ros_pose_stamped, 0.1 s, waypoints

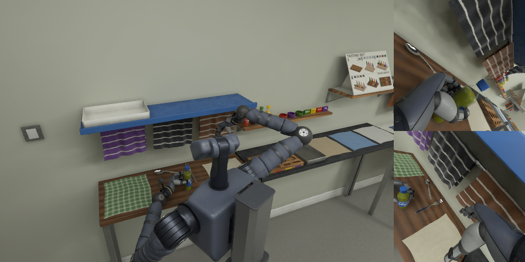R 353 -402 1134, 0 0 -100, 100 0 0, 96, tips 15 -12 123, 21 106 124, 4 106 125, -13 107 122, -28 104 102. L 433 -173 932, -41 -91 0, -91 41 0, 41, tips 15 -15 125, 21 -72 126, 4 -72 126, -12 -72 122, -28 -90 109. Base. Camera -429 581 1816, 64 -62 -45, -70 -71 -1
right_pose: {position: {x: 0.3532, y: -0.4019, z: 1.1338}, orientation: {x: -0.707, y: -0.707, z: 0.000, w: 0.000}}
right_gripper: {position: 0.0960}
right_thumb: {thumb_x: 0.0149, thumb_y: -0.0120, thumb_z: 0.1231}
right_index: {index_x: 0.0211, index_y: 0.1056, index_z: 0.1243}
right_middle: {middle_x: 0.0039, middle_y: 0.1063, middle_z: 0.1253}
right_ring: {ring_x: -0.0126, ring_y: 0.1067, ring_z: 0.1216}
right_little: {little_x: -0.0282, little_y: 0.1043, little_z: 0.1022}
left_pose: {position: {x: 0.4329, y: -0.1726, z: 0.9320}, orientation: {x: 0.386, y: -0.592, z: 0.385, w: 0.594}}
left_gripper: {position: 0.0415}
left_thumb: {thumb_x: 0.0152, thumb_y: -0.0152, thumb_z: 0.1249}
left_index: {index_x: 0.0210, index_y: -0.0717, index_z: 0.1256}
left_middle: {middle_x: 0.0041, middle_y: -0.0717, middle_z: 0.1256}
left_ring: {ring_x: -0.0122, ring_y: -0.0718, ring_z: 0.1218}
left_little: {little_x: -0.0279, little_y: -0.0902, little_z: 0.1089}
base: {forward: 0.0000, left: 0.0000, turn_left: 0.000}

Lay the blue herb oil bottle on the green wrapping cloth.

right_pose: {position: {x: 0.3531, y: -0.4018, z: 1.1340}, orientation: {x: -0.707, y: -0.707, z: 0.000, w: 0.000}}
left_pose: {position: {x: 0.4336, y: -0.1720, z: 0.9324}, orientation: {x: 0.389, y: -0.595, z: 0.385, w: 0.588}}
left_gripper: {position: 0.0234}
left_thumb: {thumb_x: 0.0163, thumb_y: -0.0415, thumb_z: 0.1184}
left_index: {index_x: 0.0203, index_y: -0.0607, index_z: 0.1224}
left_middle: {middle_x: 0.0041, middle_y: -0.0668, middle_z: 0.1234}
left_ring: {ring_x: -0.0122, ring_y: -0.0686, ring_z: 0.1209}
left_little: {little_x: -0.0279, little_y: -0.0892, little_z: 0.1089}
